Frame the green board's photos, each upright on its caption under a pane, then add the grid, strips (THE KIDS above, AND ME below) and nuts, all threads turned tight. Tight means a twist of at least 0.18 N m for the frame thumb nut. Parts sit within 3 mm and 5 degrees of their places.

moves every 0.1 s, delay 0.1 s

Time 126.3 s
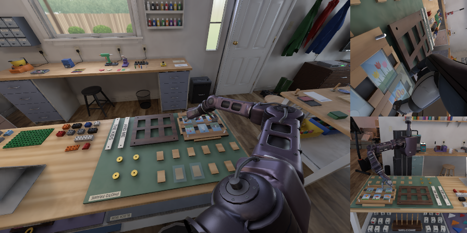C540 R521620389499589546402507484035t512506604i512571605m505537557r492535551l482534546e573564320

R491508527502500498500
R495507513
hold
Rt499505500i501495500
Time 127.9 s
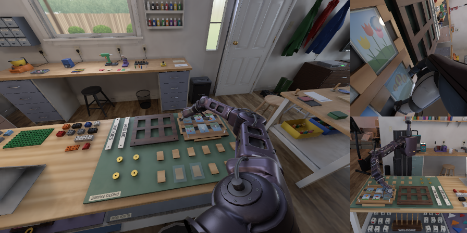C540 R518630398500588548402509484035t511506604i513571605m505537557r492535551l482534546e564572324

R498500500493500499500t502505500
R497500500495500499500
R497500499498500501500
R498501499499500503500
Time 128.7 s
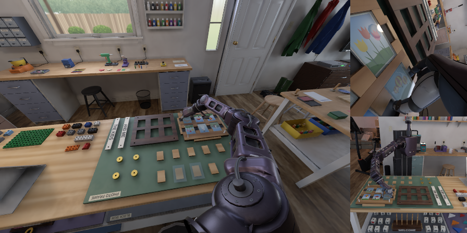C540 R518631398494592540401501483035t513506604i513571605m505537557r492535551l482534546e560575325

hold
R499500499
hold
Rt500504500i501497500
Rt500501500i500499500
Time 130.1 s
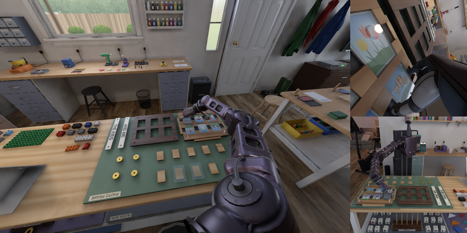C540 R518630398493591540401500483045t513500604i513580605m505537562r492534554l482533549e561574325

R499473489498500500500i500498500l500500501
R496474477496500499500r500499501
R493482461493501499500
R492492449490501499500
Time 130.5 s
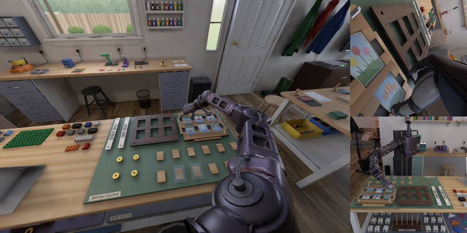C540 R517621390495593535401501484044t513500604i513578605m505537562r492534555l482532550e569568322

R490498442488501499500
R490499441487500498500
R489500440487500498500
R490500441487501499500
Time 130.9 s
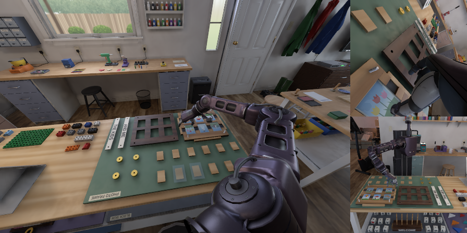C540 R513620367498598520401501485044t513500604i513578605m505537562r492534555l482532550e579560316

R490500441487501499500
R490500441487501499500
R489500441488500499500
R489500442488500499500
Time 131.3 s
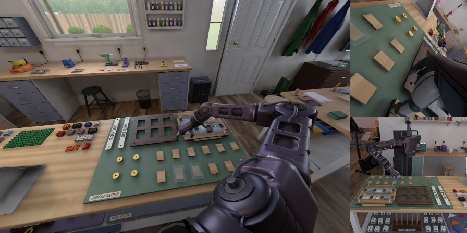C540 R510620344500600504401500486044t513500604i513578605m505537562r492534555l482533550e583554312

R490500441487500499500
R490500442487501498500
R490501443488501498500
R490503447489501499500
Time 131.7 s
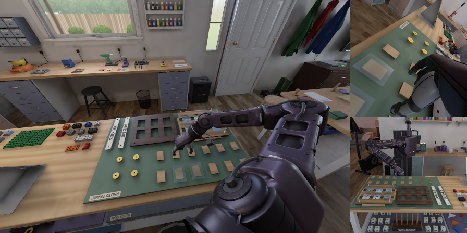C540 R507621321502599488401501487044t513500604i513578605m505537562r492534555l482533550e585551310

R493512460491500500500
R495520476
R497517490498500500500
hold
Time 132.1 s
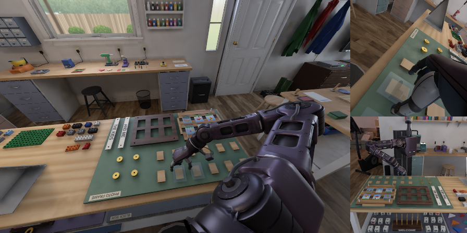C540 R505626309502598480401500487044t513500604i513578605m505537562r492534555l482533550e584554311

hold
R499499499
hold
R498502499
R496506500
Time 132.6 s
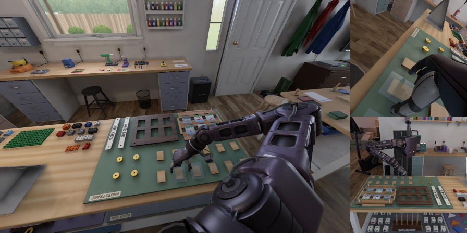C540 R505627309502598480401500488044t513500604i513578605m505537562r492534555l482532550e584554312

R496511500
R497515499
R498515499
hold
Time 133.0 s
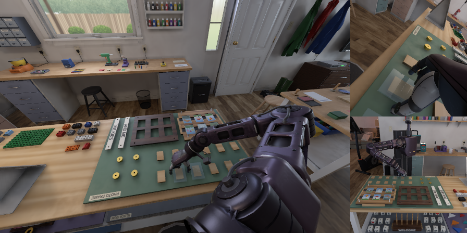C540 R504632309502598480401500488044t513500604i513578605m505537562r492534555l482533550e583558313

hold
R500500500500501499500
hold
hold
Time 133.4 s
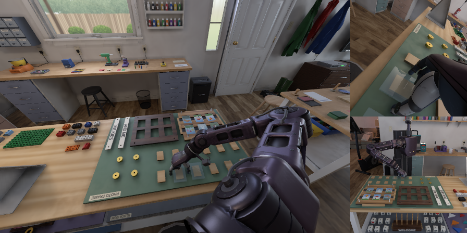C540 R504633309503598480401500488044t513500604i513578605m505537562r492534555l482532550e583558313

R499499499t500506500i500495500
Rt500511500
Rt500506500i500495500
Rt500503500i500495500
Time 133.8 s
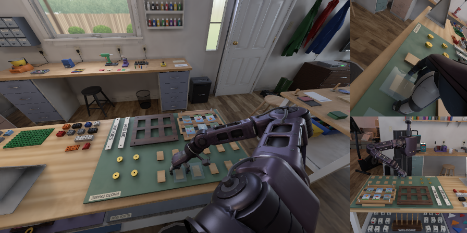C540 R504632309503598480401501488035t513507605i513574605m505537562r492534555l482533550e583558313

Ri500496500
Rt500503500i500495500m500500498r500501498l500501499
Rt500505500m500500497r500500498l501500498
Rr500500497
R499499500t500505500i500495500m500500497l500500498
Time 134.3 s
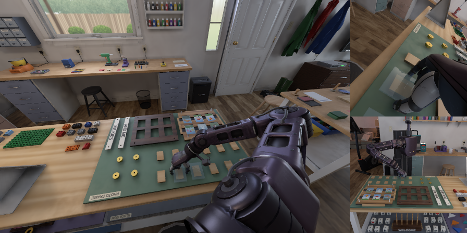C540 R504632309503598480401500488035t513507605i513572605m505537560r492534554l482533548e583558313

R499498500
R499495500r500501498
R499488499
R499482499
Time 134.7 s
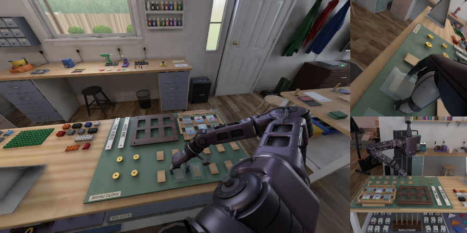C540 R504631309503598480401501488035t513507605i513572605m505537558r492534552l482533547e583557313

R501476502500503500500
R505475508499508500500
R511480520499518501500e514477484
R518488530499528501500e515475480
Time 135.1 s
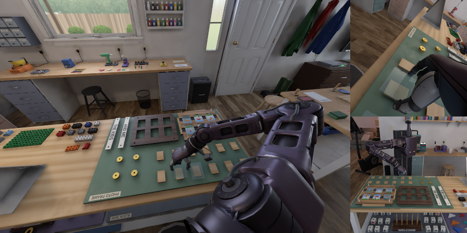C540 R506622311501598479400500495035t513507605i513572605m505537557r492535551l482533547e586549309

R522494537500535501500e512474481
R524498537500536501500
R523500537500535501500
R523500538500536501500
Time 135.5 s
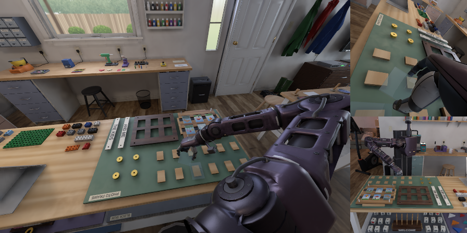C540 R514620326490598480409499541035t513507605i513572605m505537557r492535551l482533547e590540303

R522500537500536501500e507498489
R522500537500536502500e511511486
R523499538501536502500
R523499538501536501500
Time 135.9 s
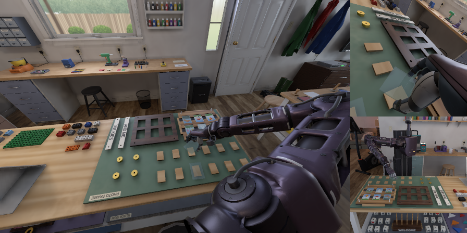C540 R523620341480597487438497578035t513507605i513572605m505537557r492535551l482533547e593541298

R522499538501537501500
R521500538501537501500
R521500538501537500500
R522500538501537500500
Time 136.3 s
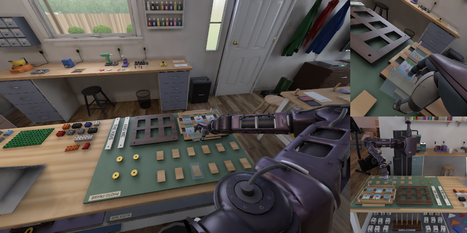C540 R531620356475597500483496598035t513507605i513572605m505537557r492535551l482533547e594547298

R522500538501537500500
R521500537501537500500
R521499537501537500500
R520499538502536500500
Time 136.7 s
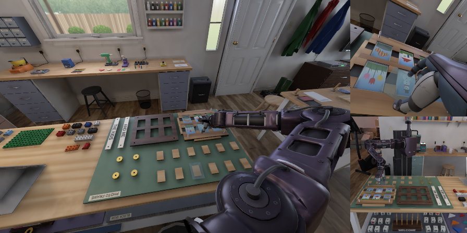C540 R540620372477597513532495595035t513507605i513572605m505537557r492535551l482533547e590552305

R520500538502536500500
R520500537501536499500
R521500537501537499500
R520500537501537499500
